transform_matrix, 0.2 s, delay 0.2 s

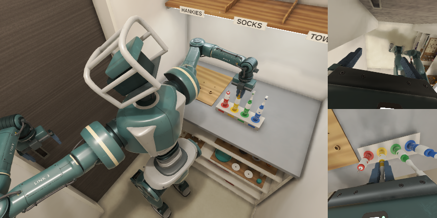R -107 -533 167, -1 -1 -100, -99 -10 1, 12. L 312 404 249, 0 0 -100, 0 -100 0, 110. Base. Camera -375 241 943, 51 -40 -76, -69 -72 -9
right matrix: 0.102 -0.995 -0.011 -0.107 -0.995 -0.102 -0.010 -0.533 0.009 0.012 -1.000 0.167; gripper: 0.012
left matrix: 1.000 0.002 0.001 0.312 0.002 -1.000 -0.002 0.404 0.001 0.002 -1.000 0.249; gripper: 0.110
base: 0.000 0.000 0.000

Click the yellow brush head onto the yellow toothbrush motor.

right matrix: 0.102 -0.995 -0.005 -0.106 -0.995 -0.102 -0.007 -0.533 0.007 0.006 -1.000 0.155; gripper: 0.000
left matrix: 1.000 0.002 0.002 0.311 0.002 -1.000 0.000 0.402 0.002 0.000 -1.000 0.251
